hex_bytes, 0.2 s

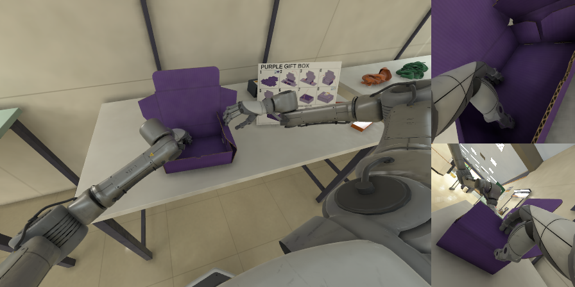R 71 463 559, -62 79 2, -78 -61 -15, 48, tips 13 19 134, 25 83 135, 6 83 135, -12 84 131. L -145 569 507, 0 100 3, -31 2 -95, 97, tips 9 6 133, 25 -107 135, 7 -108 135, -12 -108 132. Base. Head -27 46. Camera 1386, 0 72 70, 100 0 0

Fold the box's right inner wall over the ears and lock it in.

7FC86B8A39487946DB8A780080080080080080080080080080080080080080080080080080035A800800800800800800800800800800800800800800800800800
